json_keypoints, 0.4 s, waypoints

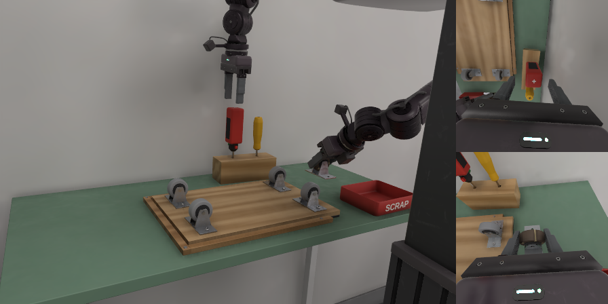R 428 -125 89, 73 10 -67, 13 -99 0, 49. L 587 88 259, 6 -1 -100, 100 7 6, 70. Base. Camera -422 479 371, 91 -34 -25, -34 -94 4
{"right": {"points": [340.0, -136.9, 170.0, 423.4, -90.8, 89.4, 432.6, -159.2, 89.2]}, "left": {"points": [580.3, 89.3, 379.1, 632.1, 91.5, 261.8, 542.1, 85.1, 256.8]}, "base": [0.0, 0.0, 0.000]}

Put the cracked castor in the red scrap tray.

{"right": {"points": [280.3, -189.7, 171.7, 364.7, -148.4, 91.3, 372.5, -207.3, 91.2]}, "left": {"points": [500.1, 144.0, 371.0, 589.2, 135.4, 279.2, 506.3, 127.6, 244.0]}, "base": [-0.1, 0.0, 0.000]}
